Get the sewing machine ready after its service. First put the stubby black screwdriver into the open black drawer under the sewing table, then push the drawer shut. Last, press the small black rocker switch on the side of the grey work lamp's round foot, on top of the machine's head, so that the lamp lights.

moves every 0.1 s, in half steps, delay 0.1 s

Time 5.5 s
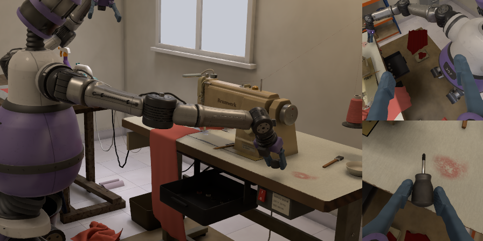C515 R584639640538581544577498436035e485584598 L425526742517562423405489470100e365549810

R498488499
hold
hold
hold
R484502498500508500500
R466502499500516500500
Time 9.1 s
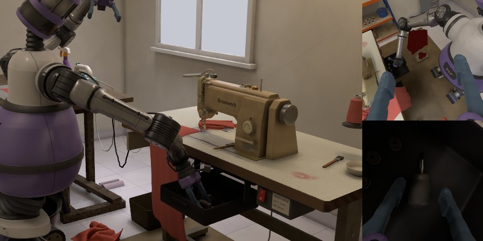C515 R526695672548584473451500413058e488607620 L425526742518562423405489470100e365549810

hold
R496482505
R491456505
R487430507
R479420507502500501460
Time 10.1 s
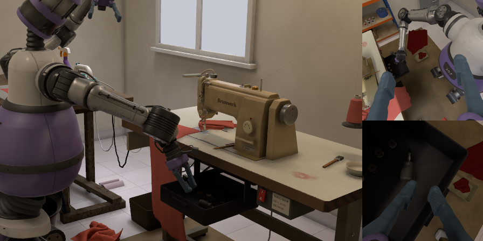C515 R505676664545588483448510415001e484596600 L425526742518562423405489470100e365549810

R417512448523508506500
R440544463523508506500
R468574483523508506500
R498570503516506505500
R522546520510504503500
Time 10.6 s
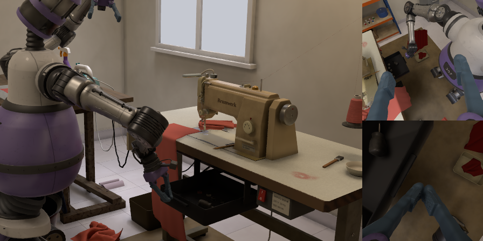C515 R492688657540591498441524423000e478596590 L425526742517562423405489470100e365549810

R543522536508502499500e515512527
R554506545506500495500e518508532
R562500551509498492500
R573500557513498490500
R576498559513498490500
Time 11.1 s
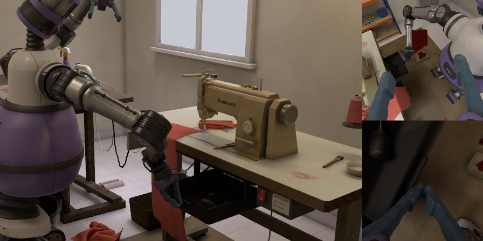C515 R505692667544590505442532425000e481600597 L425526741518562423405489470100e365549810

R576498559511498489500
R576496559513498487500e514512537
R573496557513498487500e515510539
R566496552511498489500
R555496543509498492500
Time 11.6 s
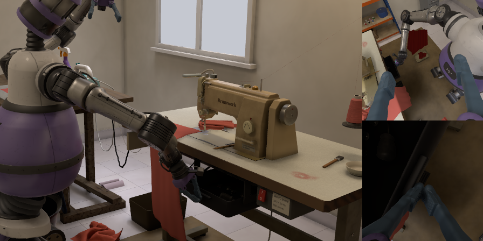C515 R524692682552584515446545429000e485604607 L425526742518562423405489469100e365549810

R544494532506500495500
R536494525
R531494522
R528494519
R519494512
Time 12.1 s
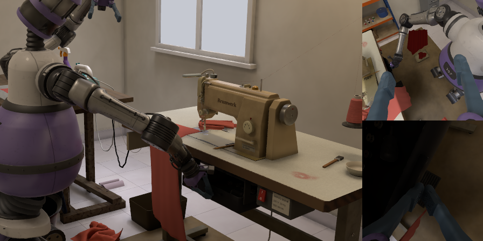C515 R533692689554583518447549430000e486606613 L425526742518562423405489469100e365549810

hold
hold
R512494507
R514494508
R514494508
hold
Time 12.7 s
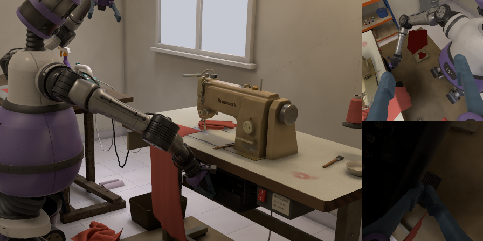C515 R534692690554583517447549430000e486606614 L425526741518562423405489470100e365549810

hold
R497478500499492494500
R481456495498486493500
R467424497499480492500e499458456
R453414491496476492500e497450449
R458406498493474492500
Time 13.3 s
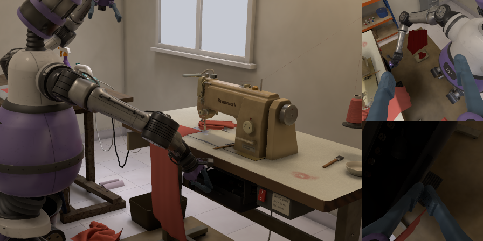C515 R529681689556580523458551424000e486598605 L425526742518562423405489470100e365549810

R465400509493474492500
R474396520495474491500
R482398526495472491500
R489400534495472491500e504464495
R493400538495474491500e508464503
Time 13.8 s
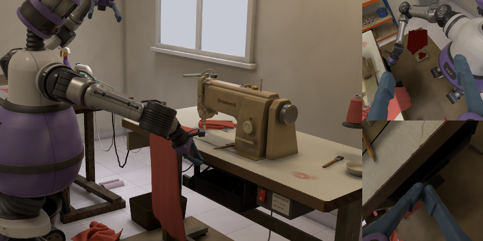C515 R521653693555577533483549414000e485588598 L425526742517562423405489470100e365549810

R498400542495474491500
R503402545495474491500
R506406551495474491500
R509408553495474491500
R513408555495474491500e517472536
